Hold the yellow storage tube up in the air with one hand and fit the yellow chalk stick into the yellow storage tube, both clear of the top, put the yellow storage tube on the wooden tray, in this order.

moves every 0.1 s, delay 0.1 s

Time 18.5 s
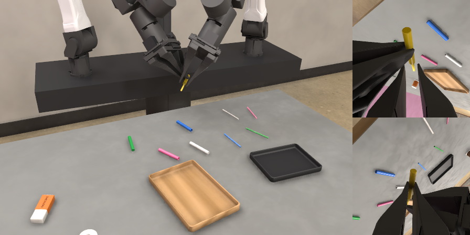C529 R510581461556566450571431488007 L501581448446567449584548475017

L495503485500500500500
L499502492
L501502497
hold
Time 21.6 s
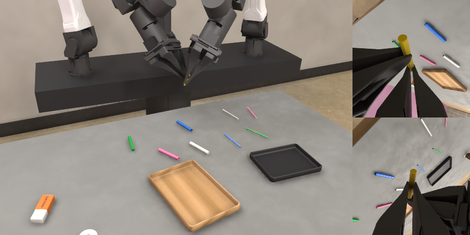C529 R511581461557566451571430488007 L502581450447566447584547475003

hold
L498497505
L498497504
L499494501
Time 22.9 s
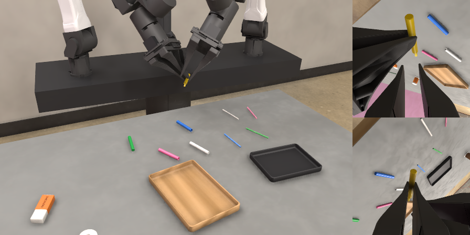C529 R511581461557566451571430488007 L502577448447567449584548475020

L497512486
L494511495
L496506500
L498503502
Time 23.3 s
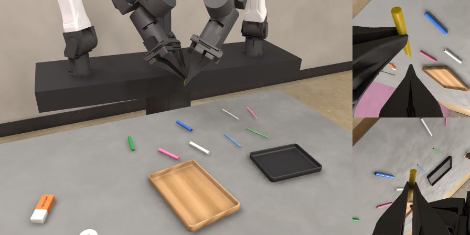C529 R511581461557566451571430488007 L502580445446567449584548474000

L499503504
L501502505
L501500506
L500498507
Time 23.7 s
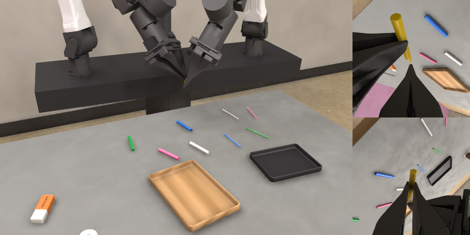C529 R511581461557566451571430488007 L501581445446567449584548474000

L501497506
L501497504
L500498504
L500499503
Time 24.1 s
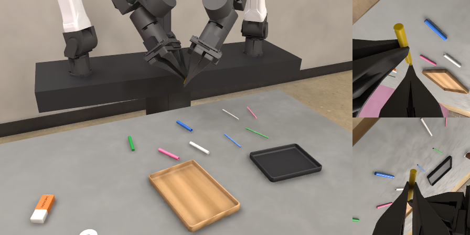C529 R511581461557566451571430488007 L502581447446568450584548474000

hold
hold
L503492495
R500499494 L507484490
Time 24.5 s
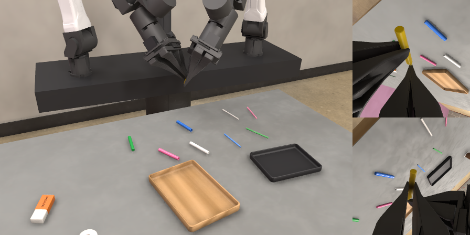C529 R511581461557566451571430488007 L502581448446567449584548474000

R499501486499502502500 L512470489
R499503476500502505500 L520460491
R499506462501502507500 L526455497
R498509452502502509500 L527456503
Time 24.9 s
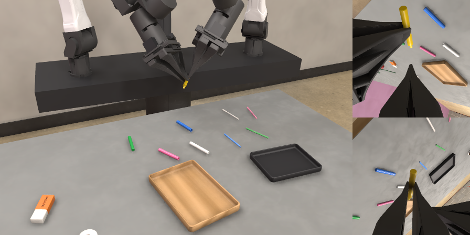C529 R510582457554568450572432487007 L506573445446567449584548474000

R498510445502503511500 L521464506
R499508445503503512500 L515475506499500501540
R498507446503502512500 L508486503500500501540
R497508447504502512500 L504493501500500500534
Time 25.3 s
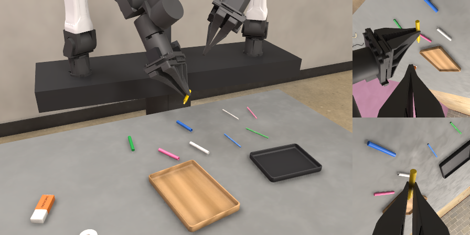C529 R510585438544574450580442484007 L514560446446567449584548475011

R495510447504503513500 L501495500499500500500
R495510446504503513500
R495510446504503512500
R495511445504503512500
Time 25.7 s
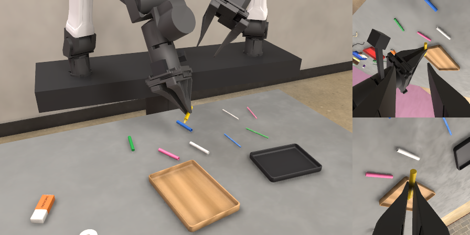C529 R510587418531582452587455480007 L515559447446567449584548475045

R496515445504503512500
R496519447504502512500
R495522454504502510500
R494525463504502509500
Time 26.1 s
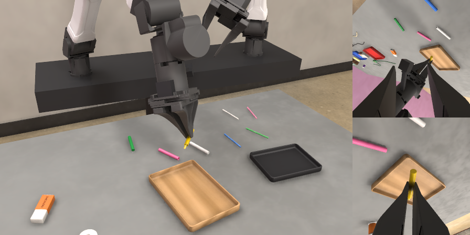C529 R510591397519587454591467476007 L515559447446567449584548475045

R494524475504501507500
R495521484503501505500
R496514493
hold
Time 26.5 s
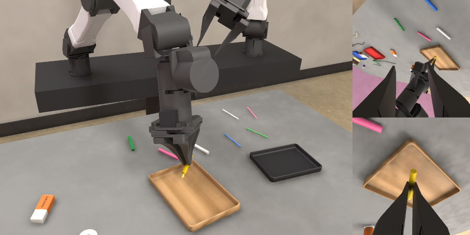C529 R508599386511590457593476473007 L515559447446567449584548475045

R498500498500500501500
hold
R498501498
R495511500
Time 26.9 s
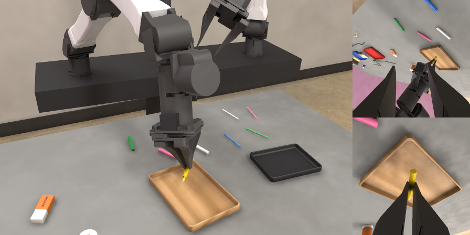C529 R508600385510590457593476473007 L515559447446567449584548475045

R494519500501500502500
R493522502
R496516501
R497511501
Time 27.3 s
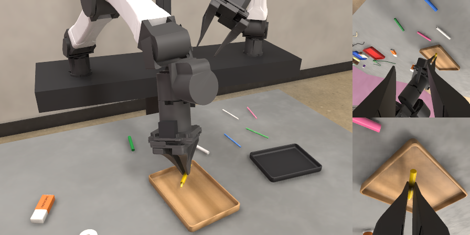C529 R507604385509590458594477473007 L515559447446567449584548475045

R498509500
R498510500
R497509499
R497509499
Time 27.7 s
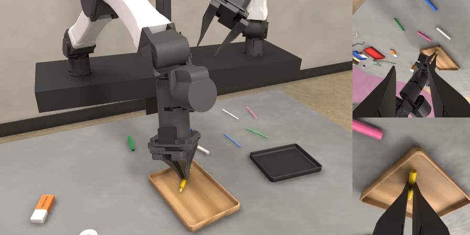C529 R508607386510590458594477473007 L515559447446567449584548475045

R496510501
R495511501
R496511503
hold
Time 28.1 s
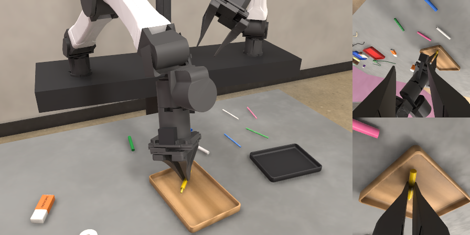C529 R508607385510589456593476473007 L515559447446567449584548475045

hold
R495510503502500502507
R496507503
R496500504
R495491504
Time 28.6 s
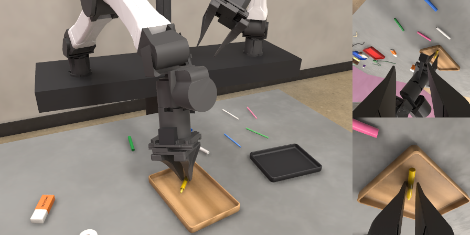C529 R508607385511589456593476473014 L515559447446567449584548475045

R495476507
R496461508
R495450508
R496448508497501499531
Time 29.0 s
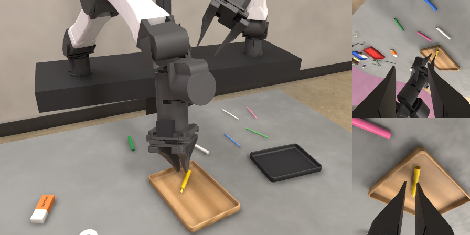C529 R506602388508591460594480473014 L515559447446567449584548475045

R497459507
R499473505
R500486503
R501493501
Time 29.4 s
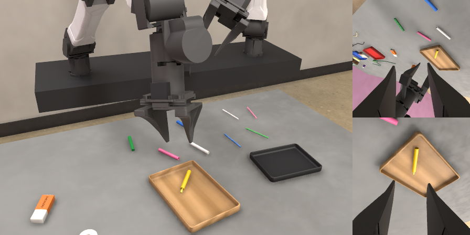C529 R505587391509590458594478473045 L515559447446567449584548475045

hold
hold
hold
hold
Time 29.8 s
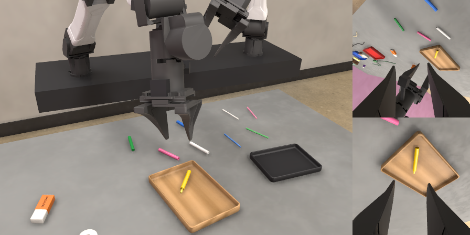C529 R504587391508591458594479473045 L515559447446567449584548475045

hold
hold
hold
hold
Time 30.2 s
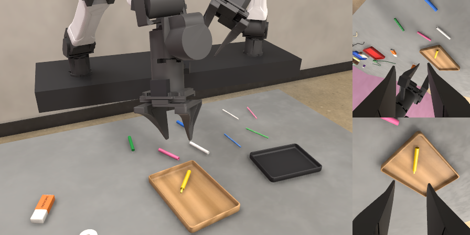C529 R504587391508591458594479473045 L515559447446567449584548475045

hold
hold
hold
hold
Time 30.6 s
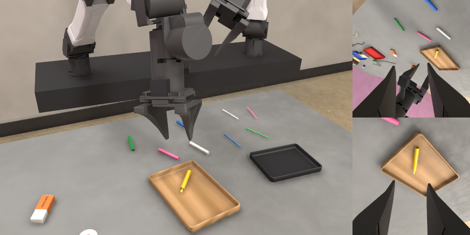C529 R504587391508591458594479473045 L515559447446567449584548475045

done
